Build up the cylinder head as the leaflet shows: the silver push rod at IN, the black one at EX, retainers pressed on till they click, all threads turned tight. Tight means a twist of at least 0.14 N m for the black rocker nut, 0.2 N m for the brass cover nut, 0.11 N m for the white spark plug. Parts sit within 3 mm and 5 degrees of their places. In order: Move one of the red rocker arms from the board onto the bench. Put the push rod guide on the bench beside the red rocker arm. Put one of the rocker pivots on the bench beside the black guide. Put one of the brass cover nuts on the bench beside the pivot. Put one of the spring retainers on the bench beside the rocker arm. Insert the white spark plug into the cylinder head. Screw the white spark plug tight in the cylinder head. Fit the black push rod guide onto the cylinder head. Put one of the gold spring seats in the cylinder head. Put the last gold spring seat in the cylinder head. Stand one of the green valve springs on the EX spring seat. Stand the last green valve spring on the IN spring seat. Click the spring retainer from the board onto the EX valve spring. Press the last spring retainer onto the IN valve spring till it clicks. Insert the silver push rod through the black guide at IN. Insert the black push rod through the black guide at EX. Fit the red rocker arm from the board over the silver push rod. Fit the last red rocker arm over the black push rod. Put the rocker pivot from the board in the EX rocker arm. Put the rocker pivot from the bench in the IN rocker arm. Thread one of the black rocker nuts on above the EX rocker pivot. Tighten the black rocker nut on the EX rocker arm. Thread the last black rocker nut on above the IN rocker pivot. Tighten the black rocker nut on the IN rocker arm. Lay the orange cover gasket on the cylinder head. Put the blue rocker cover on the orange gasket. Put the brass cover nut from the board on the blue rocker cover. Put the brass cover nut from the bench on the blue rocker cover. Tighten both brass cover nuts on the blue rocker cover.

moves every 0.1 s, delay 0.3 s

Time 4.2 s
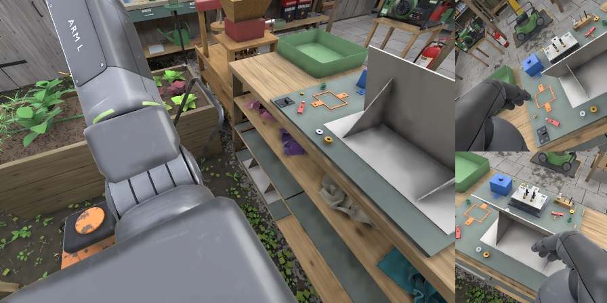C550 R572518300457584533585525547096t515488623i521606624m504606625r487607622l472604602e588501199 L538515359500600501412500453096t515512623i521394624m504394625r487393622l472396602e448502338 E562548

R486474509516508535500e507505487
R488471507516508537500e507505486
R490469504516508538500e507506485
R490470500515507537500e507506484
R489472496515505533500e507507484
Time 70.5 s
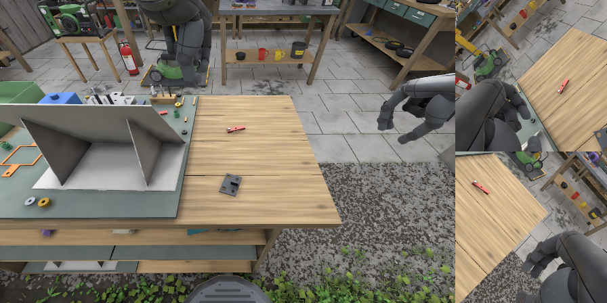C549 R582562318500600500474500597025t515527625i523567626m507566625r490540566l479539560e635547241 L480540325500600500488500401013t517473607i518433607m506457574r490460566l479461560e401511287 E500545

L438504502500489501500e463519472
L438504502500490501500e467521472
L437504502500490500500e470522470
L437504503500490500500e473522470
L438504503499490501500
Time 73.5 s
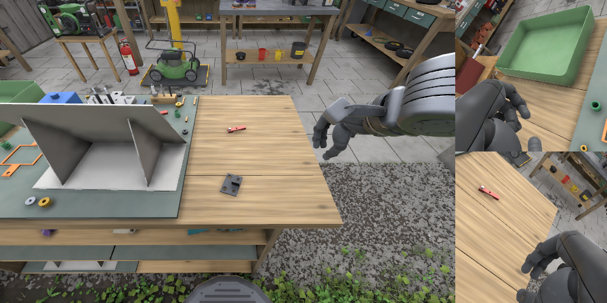C549 R548581320500600500496500600020t515530625i523564626m507565625r490540566l478540560e625535271 L306569331500600500577500436014t517473607i518433607m506457575r490460566l479461560e365543253 E500545

R449528504500510501500e439497551 L502543499
R449528503500510501500 L502543499
R452528503501510500500 L501543499
R458527502501509500500 L501541500
R468526501500506501500 L502537499
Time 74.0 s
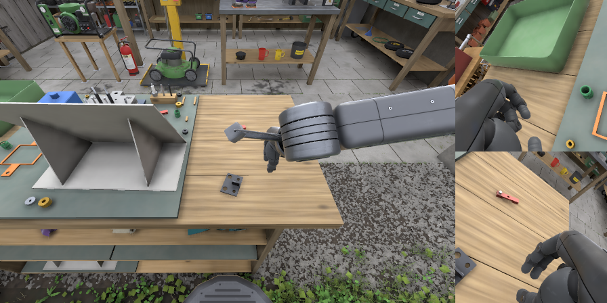C549 R520596322500600499516501599020t515530625i523564626m507565625r490540566l478540560e595533300 L307593331500600500577500436014t517473607i518433607m506457575r490460566l479461560e364550247 E500545

R481522501500503501500 L502530498
R493517500 L502520498
R499510499501501500500 L502511499e500498504
R501505499 L501504499e501498503
L501500500
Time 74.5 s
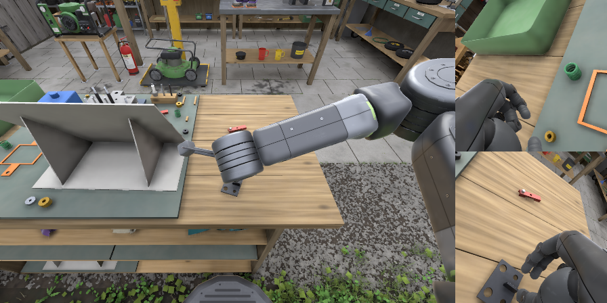C549 R506609323500600500525500597020t515530625i523564626m507565625r490540566l478540560e576542309 L307612331500600500577500436014t517473607i518433607m506457575r490460566l479461560e364554247 E500545

hold
hold
hold
hold
hold
R502499499 L503497499
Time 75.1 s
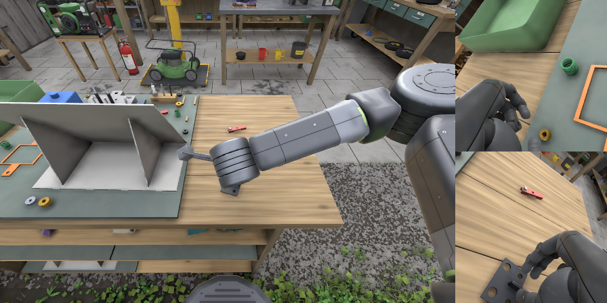C549 R505611323500600500526500597020t515530625i523564626m507565625r490540566l478540560e575543309 L307614331500600500577500436014t517473607i518433607m506457575r490460566l479461560e364553247 E500545

R503499499 L504497499
hold
hold
hold
R500503499500503501500
R499507499500506501500 L501498499
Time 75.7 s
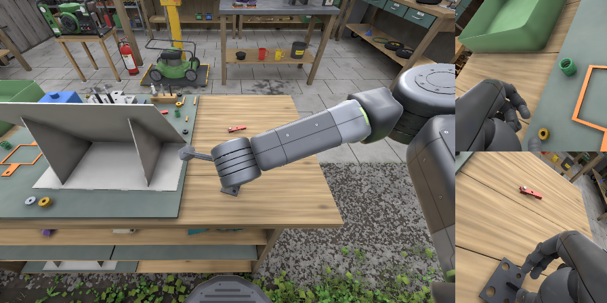C549 R506611323500600500526500597020t515530625i523564626m507565625r490540566l478540560e575543309 L308613331500600500577500436014t517473607i518433607m506457575r490460566l479461560e364553247 E500545

R499512499500505500500e489506503
R500515499500503500500e490507502
R500513499
R501509499
R501504499
hold
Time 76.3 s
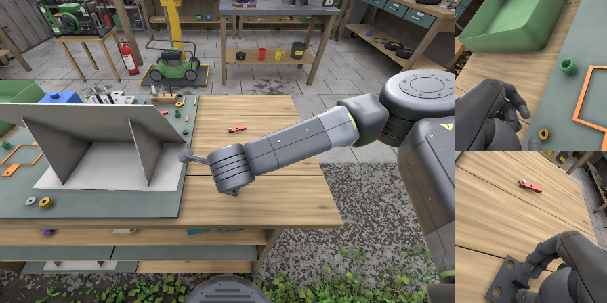C549 R505616323500600500532500595020t515530625i523564626m507565625r490540566l478540560e573546310 L308614332500600500577500436014t517473607i518433607m506457575r490460566l479461560e364553247 E500545

hold
Rt500504500i500496500m500497500
Rt500506500i500494500m500495500
Ri500494500m500495500
Rt500505500i500494500m500495500
Rt500505500i500494500m500495500
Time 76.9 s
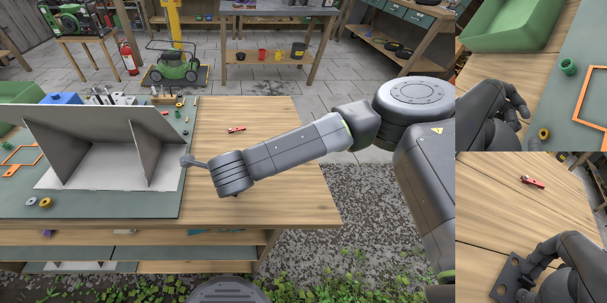C549 R505619323500600500532500595016t515532625i523562626m507563625r490540566l478540560e572548311 L308614332500600500577500436014t517473607i518433607m506457575r490460566l479461560e364553247 E500545

Rt500505500i500494500m500495500
Rt500505500i500499499m500495500
Rt500502499i500498499
Rt501511496i499494498m499496498r500500499l501500499
Rt502519492i498489496m499493495r500500497l501500497
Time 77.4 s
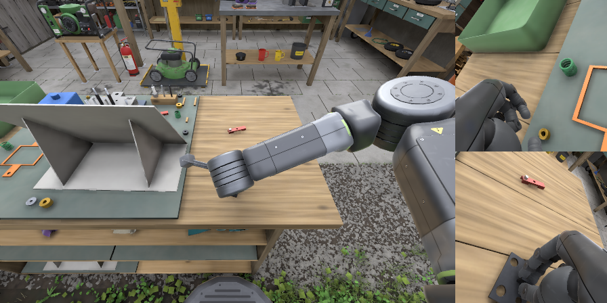C549 R505619323500600500532500595002t515538625i524555626m507556626r490540566l478540560e572548311 L308614332500600500577500436014t517473607i518433607m506457575r490460566l479461560e364553247 E500545

Rt502525490i497487495m499490494
R501498499t502523490r500500497l501500497
R501497499t503523490r500500497l500500498
Rl500500498
Rr500500497l500500498
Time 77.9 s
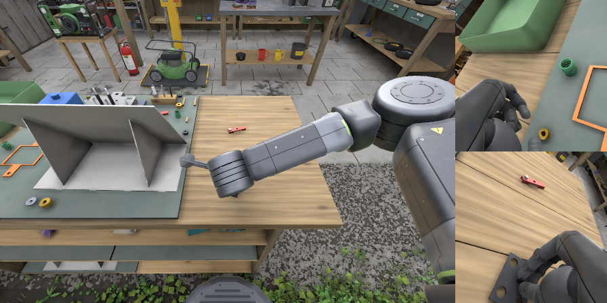C549 R505619323500600500532500595000t515540624i524553626m507554625r490540563l479540557e572548311 L308614332500600500577500436014t517473607i518433607m506457575r490460566l479461560e364553247 E500545

hold
Rr500501497l500501498
hold
R501495500
R501491500r500501498l500501498
R501482501
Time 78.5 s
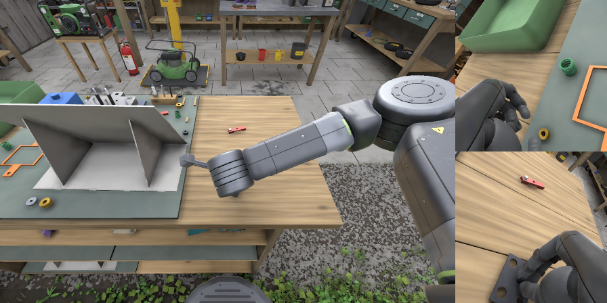C549 R505618323500600500532500595000t515540624i524553626m507554625r490540559l479540554e572547311 L308614332500600500577500436014t517473607i518433607m506457575r490460566l479461560e364553247 E500545

R500475504500498500500
R497474515500494500500r499501499
R493479527500490500500e505485497
R490487541500486500500e504491498
R488493552500482500500e504498499
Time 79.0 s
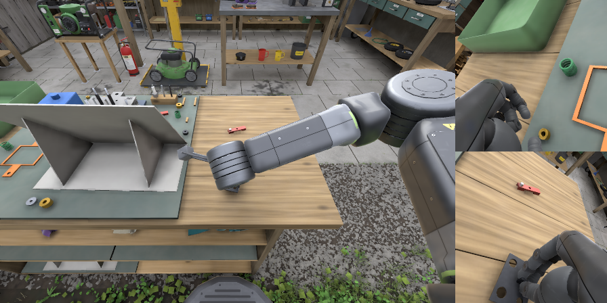C549 R505610325500600500530500595000t515540624i524553626m507554625r490542556l478542551e574542310 L308614332500600500577500436014t517473607i518433607m506457575r490460566l479461560e364553247 E500545

R487498558500479500500e500505501
R487499560501478501500e496506502
R487500558501479501500
R487499557501479501500
R487502554501480501500
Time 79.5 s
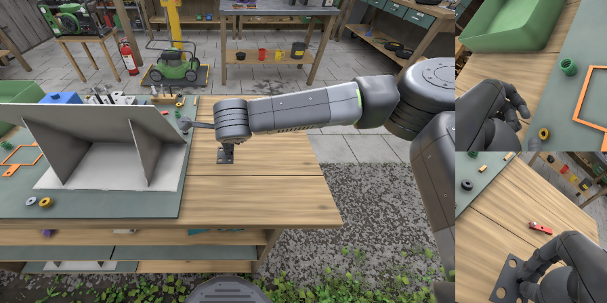C549 R498606350501600499500501600000t515540624i524553626m507554625r490542556l478542551e575541309 L308613331500600500577500436014t517473607i518433607m506457575r490460566l479461560e364553247 E500545

R489505547501483501500
R492511533501488501500
R495516519501493500500
R498519507501496500500e489511502
R500518501
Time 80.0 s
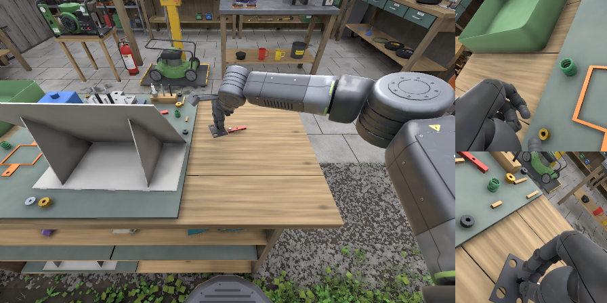C549 R492607377500600499467501594000t515540624i524553626m507554625r490542556l478542551e566549311 L308613331500600500577500436014t517473607i518433607m506457575r490460566l479461560e364553246 E500545

R501515499
R500511499
R500506498
R501503498
hold
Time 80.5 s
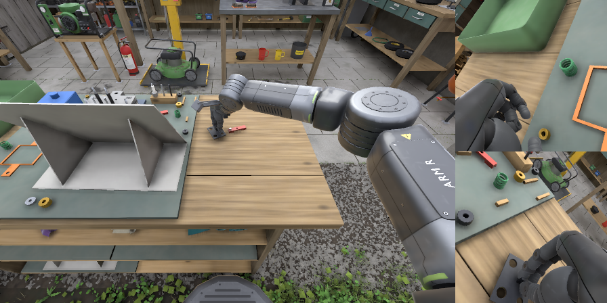C549 R491616381500600500462500592000t515540624i524553626m507554625r490542556l478542551e563553312 L308613331500600500577500436014t517473607i518433607m506457575r490460566l479461560e364553246 E500545

hold
hold
Rt502512496i498493498m499495498
Rt501500500i500499500m500499500
Rt500499500i500501500m500501500
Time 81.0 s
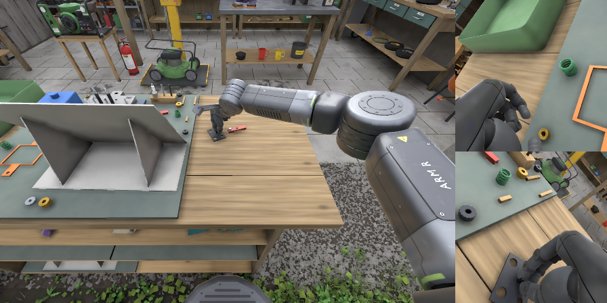C549 R491618381500600500462500593000t515540624i524553626m507554625r490542556l478542551e563555312 L308613331500600500577500436014t517473607i518433607m506457575r490460566l479461560e364553247 E500545

Rt500499500i500502500m500502500
Rt500499499i500503499m500502499
Rt500498499i500503499m500503499
Rt500492500i500509500m500508500r500500503l500499503
Rr500499504
Ri499506500r500498507l501498506
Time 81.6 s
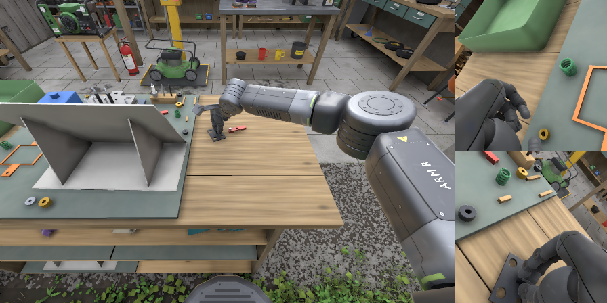C549 R491618381500600500462500593004t515537624i525556625m507557625r490542556l478542551e563555312 L308613331500600500577500436014t517473607i518433607m506457575r490460566l479461560e364553247 E500545

Rt500498500
Rr500500504l500500503
Rr500500502l500500502
Rr500500502 L502501499
L502506498
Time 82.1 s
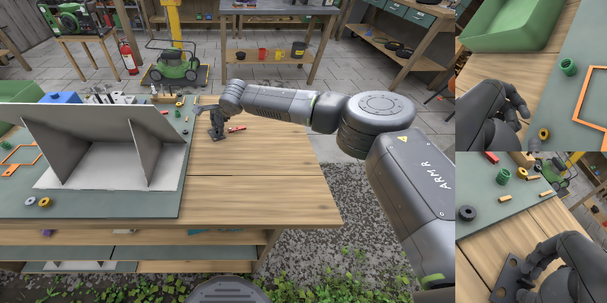C549 R491618381500600500462500593020t515530625i524564625m507564625r490540563l478539557e563555312 L308613331500600500577500436014t517473607i518433607m506457575r490460566l479461560e364553247 E500545

Rr500500501l501500501 L503511498
L503514498
L502514499
L501510499
L501505499
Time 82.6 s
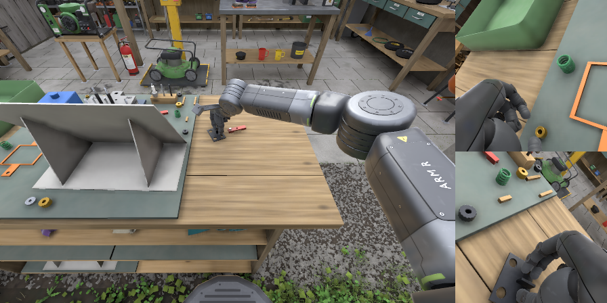C549 R491618381500600500462500593020t515530624i524564625m507564625r490540565l478539559e563555312 L308617331500600500577500436014t517473607i518433607m506457575r490460566l479461560e364554247 E500545

hold
hold
Lt500497500i500502501
Lt500495500i500504501
Li500504501
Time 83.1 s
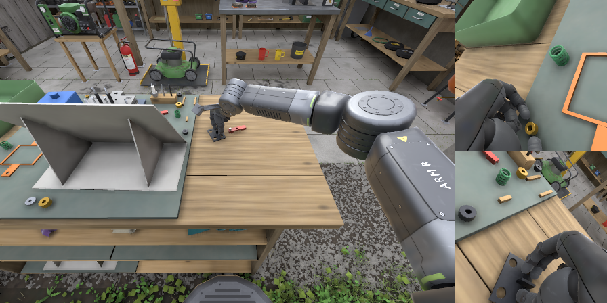C549 R491618381500600500462500593020t515530624i524564625m507564625r490540566l479539559e563555312 L308621331500600500577500436014t517473607i518433607m506457575r490460566l479461560e364555248 E500545

Li500505500
Lt500498500i500505500
Li500505500
Lt500498500i500505501
Li500500501
Lt501499498i501502498m500500499l500500499
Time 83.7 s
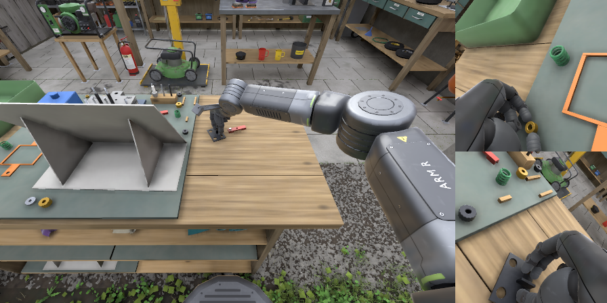C549 R491618381500600500462500593020t515530624i524564625m507564625r490540566l479539559e563555312 L308621331500600500577500436006t517468607i518438608m506457574r490460566l479461560e364555248 E500545

Lt501496497i501504497m500500497r500500498l501500497
Lt501494496i501507496r500500497
L502497499m500500497r500500497l501500497
Lt501493498i501507498m500500497r500500497l501500497
L501497499m500500497r500500497
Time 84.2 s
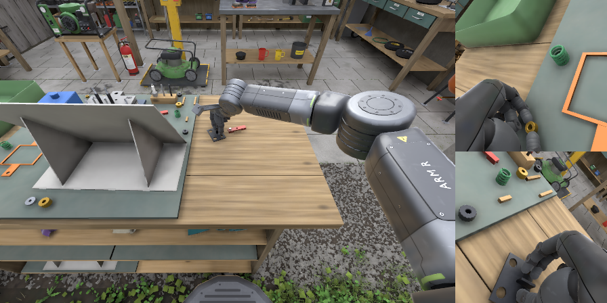C549 R491618381500600500462500593020t515530624i524564625m507564625r490540566l479539559e563555312 L308622331500600500577500436003t518467605i519441607m506457572r490460565l479461558e364555248 E500545

L501497499i501507497m500500497r500500497l500500498
Lm500500497r500500497l500500498
hold
Lm500500497r500499498l500499498
R501496499 L501495499
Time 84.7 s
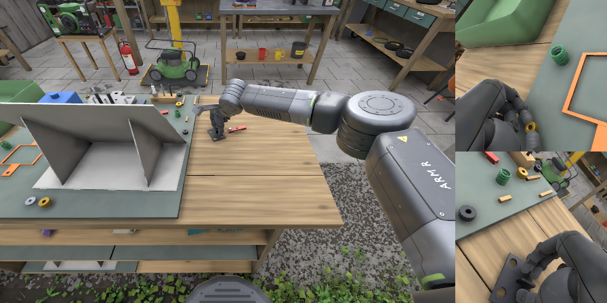C549 R491618381500600500462500593020t515530624i524564625m507564625r490540566l479539559e563555312 L308621331500600500577500436002t518467606i518442608m506456568r491460560l479461555e364555248 E500545

R501491499 L501490499
R501481499 L502481498m500499498r499499499l500499499
R503472498 L504473496500501500500
R510467493 L509467490500503500500
R519466487500501500500e521477496 L514464481500506500500r500499499l500499499
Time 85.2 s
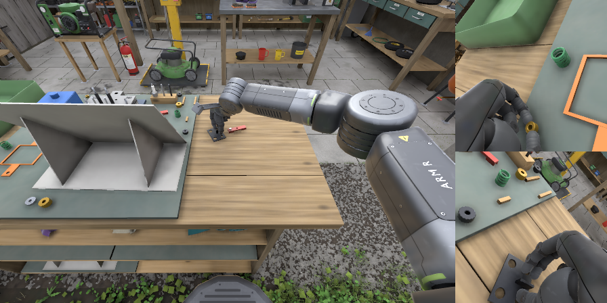C549 R491616381500600500462500593020t515530624i524564625m507564625r490540566l479539559e564553312 L308619331500600500577500436002t518467606i518442608m506456564r491460558l479460552e364554246 E500545

R530470479e534478492 L522465471500509500500
R539473472500502501500e545480487 L528467464500511500500
R545477468499502501500e550484482 L532469460500513500500r500498499
R548478467499502500500e550487478 L533469459500514500500
R549479467e548488475 L535470461500514499500
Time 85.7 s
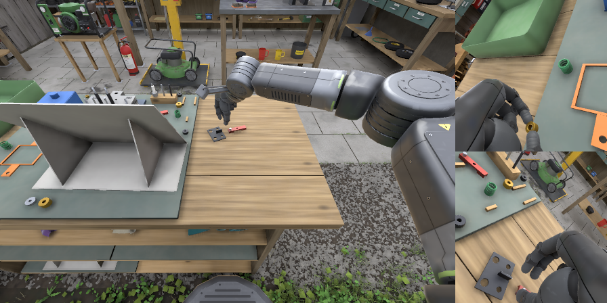C549 R498601376500600500463500593020t515530624i524564625m507564625r490540566l479539559e574544310 L314604324500600500571500430003t518467606i518442608m506455563r490458556l478458551e363553233 E500545

R548479467499502500500e546489471 L537471467499514499500e508512466
R548478467499502500500e544490468 L540470479499514499500e505510480
R548478467 L545470491499514499500
R548479468499501500500 L549470502500514499500
R548480468499502500500 L551471509500513499500
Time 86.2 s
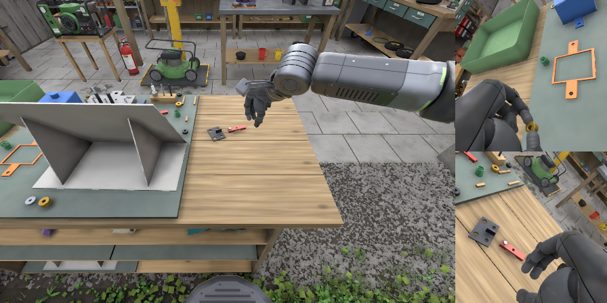C549 R522590360499600500466499594020t515530624i524564625m507564625r490540566l479539559e600537298 L331588305499600500553501415003t518467606i518442608m506455563r490457555l478458551e365559210 E500545

R548479468499502500500 L552470512499514499500
R548479468499502499500 L552470511499514499500
R549479468 L554470511500514499500e495495525
R548479468499502500500e525508451 L553470511500514499500
R549479468499502500500e522511450 L553469512500514500500
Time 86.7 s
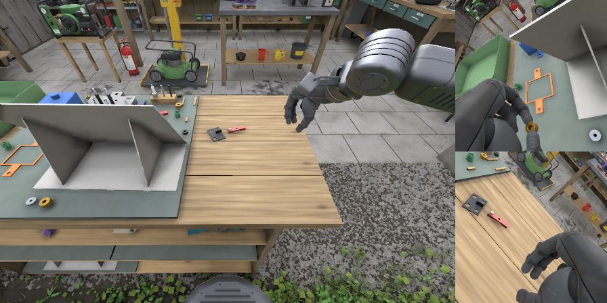C549 R549578341499600500470499595020t515530624i524564625m507564625r490540566l479539559e625538272 L358571306499600500528500404003t518466606i518442608m506455563r490457555l478458551e364558214 E500545

R548478469e517512452 L553469512499514500500
R543481472499501500500e512515460 L553471511499513499500
R536485477 L552471511500513499500
R525489485499501500500 L552470512500514500500
R514493492 L550471511500513500500
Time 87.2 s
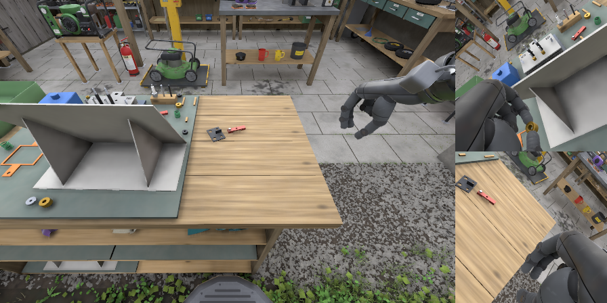C549 R573566324499600500473499596020t515530624i524564625m507564625r490540566l479539559e635544247 L386555311499600500503500400003t518466606i518442608m506455563r490457555l478458551e361552231 E500545

R506497498 L545474511500512499500
R502499500 L538478509500510499500
L526485506500507500500e507485519
L515491503500504500500
L506496501t500494497i502508496
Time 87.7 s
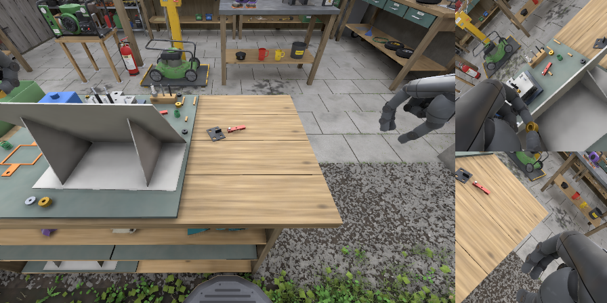C549 R582562318499600500474500597020t515530624i524564625m507564625r490540566l479539559e636547241 L411541316500600500480500402003t518466606i518442608m506455563r490457555l478458551e365541251 E500545

hold
hold
hold
hold
R500500501 L499500501
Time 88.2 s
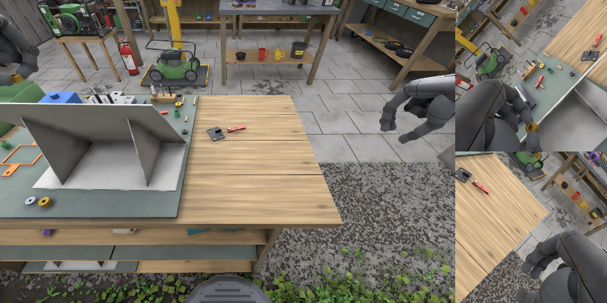C549 R582562317499600500474500597020t515530624i524564625m507564625r490540566l479539559e636547241 L417537317500600500475500403003t517467606i519442608m506455563r490457555l478458551e366538254 E500545

R499500502 L498501501
L498501501
hold
hold
hold
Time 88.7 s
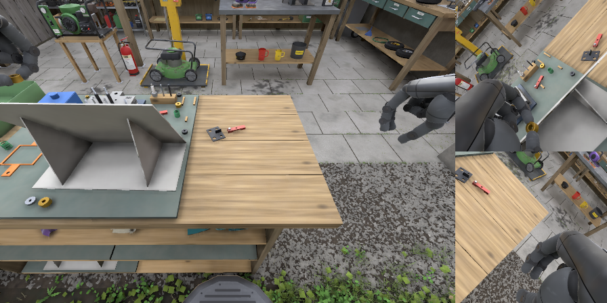C549 R582562318499600500474500597020t515530624i524564625m507564625r490540566l479539559e636547241 L417538318500600500475500403003t517467606i519442608m506455563r490457555l478458551e366539253 E500545

B500496500
B500487500
B500475500
B499464500
B499454499
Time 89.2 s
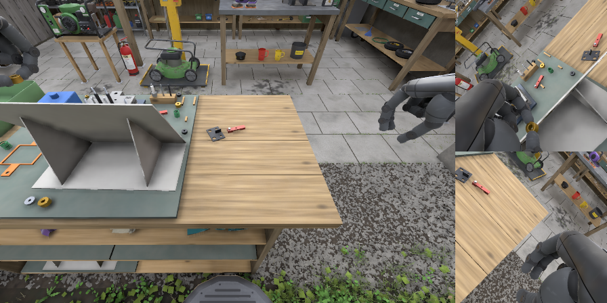C549 R582562318500600500474500597020t515530624i524564625m507564625r490540566l479539559e638547241 L417538318500600500475500403003t517467606i519442608m506455563r490457555l478458551e367539253 E500545

B499446499
B499442500
B499442500
B499444499
B499448499
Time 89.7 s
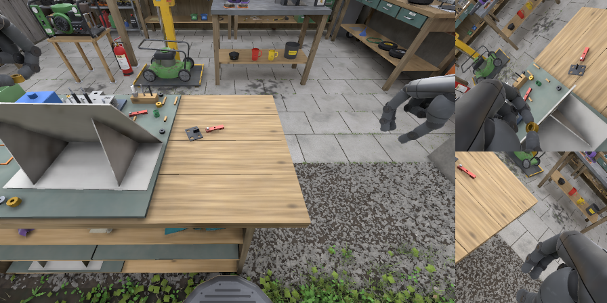C549 R583563318499600500474500597020t515530624i524564625m507564625r490540566l479539559e633547241 L417538318500600500475500403003t517467606i519442608m506455563r490457555l478458551e363539254 E500545

B499454500
B500464500
B500474500
R496498501500500499500 B500487500
hold
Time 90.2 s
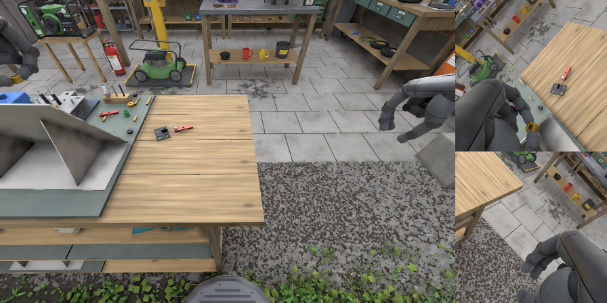C549 R582563318499600500474500597020t515530624i524564625m507564625r490540566l479539559e633547241 L416538318499600500475500403003t517467606i519442608m506455563r490457555l478458551e363539253 E500545

R496498500
hold
hold
hold
hold
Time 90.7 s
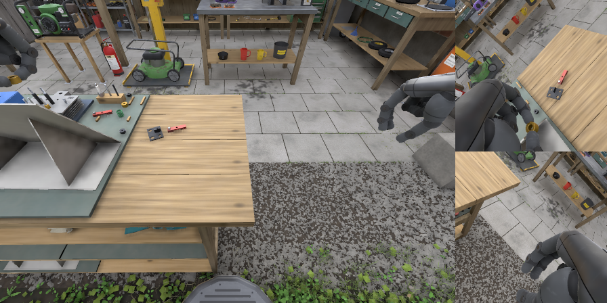C549 R582562318500600500474500596020t515530624i524564625m507564625r490540566l479539559e637546241 L416538318500600500475500403003t517467606i519442608m506455563r490457555l478458551e367539253 E500545

Lt502494498i501508495
hold
hold
hold
L502504503500498500500
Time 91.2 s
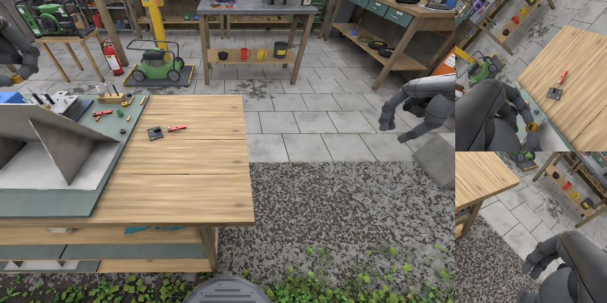C549 R582562318500600500474500597020t515530624i524564625m507564625r490540566l479539559e636547241 L417538318500600500475500403003t518467607i519442608m506455563r490457555l478458551e366539253 E500545

L505511508500495500500
L510523515500491500500
L515534522500487500500
L518542528500483500500
L520547532500481500500
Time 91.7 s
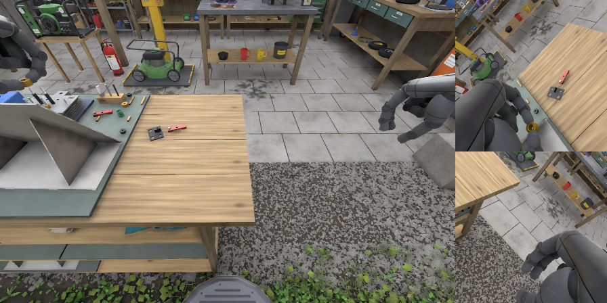C549 R582562318500600500474500597020t515530624i524564625m507564625r490540566l479539559e636547241 L418541320500600500480500402003t519467607i519442607m506455563r490457555l478458551e366539254 E500545

L521549532500480500500
L521548532500480500500e515501532
L521548531501480500500
L521548531501480500500
L520548531500480500500
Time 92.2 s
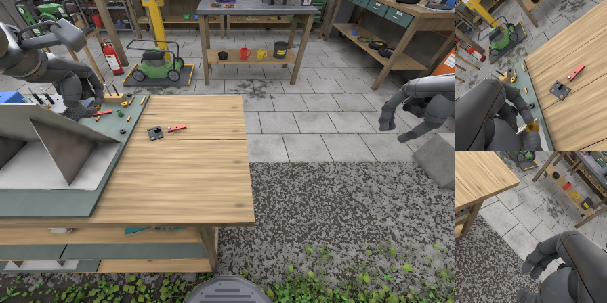C549 R582562318500600500474500597020t515530624i524564625m507564625r490540566l479539559e636547241 L428565335500600499512499401003t519467607i519442607m506455563r490457555l478458551e370541264 E500545

L521549532500480500500
L520548532501480500500
L520548531501480500500e536517536
L518546528501482500500e536517531
L516544525501484500500e536520527
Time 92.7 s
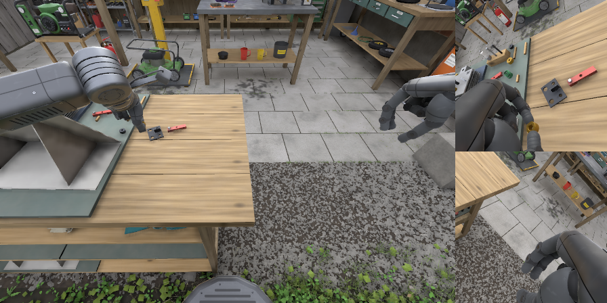C549 R582562318500600500474500597020t515530624i524564625m507564625r490540566l479539559e636546241 L440593354500600499550499413003t519467607i519442607m506455563r490457555l478458551e386548289 E500545

L512540518500488500500e530520520
L507533511500492500500
L502525504
L499520500501499500500
L498515499
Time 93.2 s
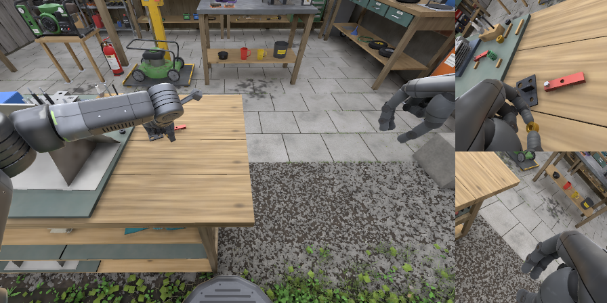C549 R582563318500600500474500597020t515530624i524564625m507564625r490540566l479539559e636547241 L448616365500600499570499429003t519467607i519442607m506455563r490457555l478458551e402558301 E500545

L499511499
L500506499
L500503499
hold
L499500499
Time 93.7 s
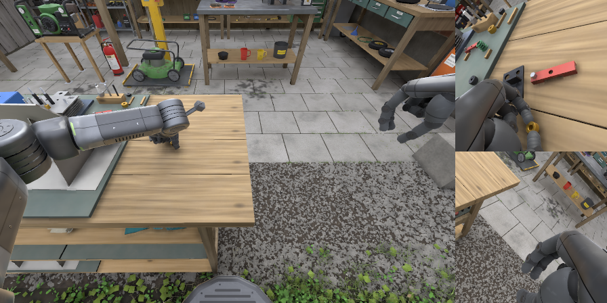C549 R582563318500600500474500597020t515530624i524564625m507564625r490540566l479539559e636547241 L448624366500600500571500430003t519467607i519442607m506455563r490457555l478458551e403562301 E500545

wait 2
Lt500497498i500504498
Lt500500501i500501500
Lt500501500i500499500
Lt500502500i500498500
Lt500503500i500498499
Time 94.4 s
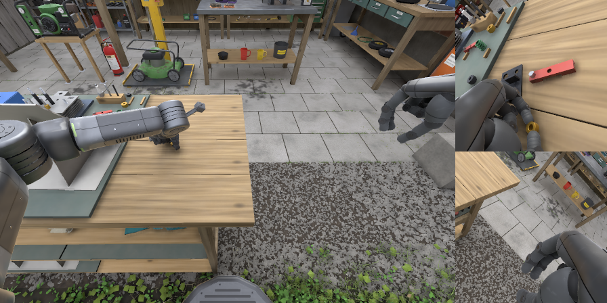C549 R582563318500600500474500597020t515530624i524564625m507564625r490540566l479539559e636547241 L448624366500600500571500429003t519467607i519442607m506455563r490457555l478458551e403562301 E500545

Lt500504501i500497500
Lt499506500i499493500m500501504r500502504l500501503
Lt499506501i499495501m500501507r500501503
Lt499504500m500502507r500502506l501502506
Lt499502500i499499501m500500506l500501503
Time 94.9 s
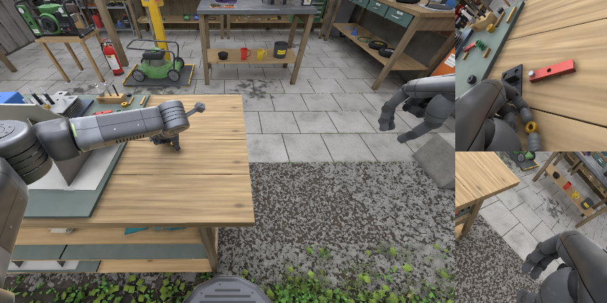C549 R582563318500600499474500597020t515530624i524564625m507564625r490540566l479539559e636547241 L448624366500600500571500429007t519470606i519439607m506455563r490457555l478458551e403562301 E500545

L499498500m500500504l501502503
L499495500t499499500i499500500m500499503r500501505l501501504
L499489499t500496499i500504499m500499500r500500503l501500502
L499480499t501493498i501507497m500500497r500499499l500499499
L499477499t501499500i500499500m500500501r500500501l500500501
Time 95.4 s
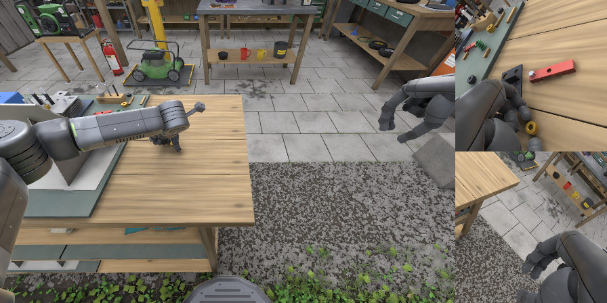C549 R582563318500600500474500597020t515530624i524564625m507564625r490540566l479539559e636547241 L448624366500600500571500429014t517475606i518434608m506457572r490459562l478460556e403562301 E500545

L499480500t500501501e500488501
L499488499
L499494499
hold
hold
